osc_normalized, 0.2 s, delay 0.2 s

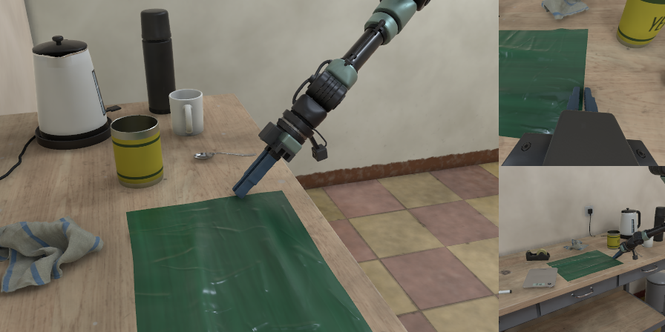R 432 66 16, 64 32 -70, 33 -93 -12, 9. Camera 348 889 490, 7 -89 -46, -100 -8 -1

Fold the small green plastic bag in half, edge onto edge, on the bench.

[-0.003, -0.003, -0.005, -0.024, 0.002, 0.003, 1.00]
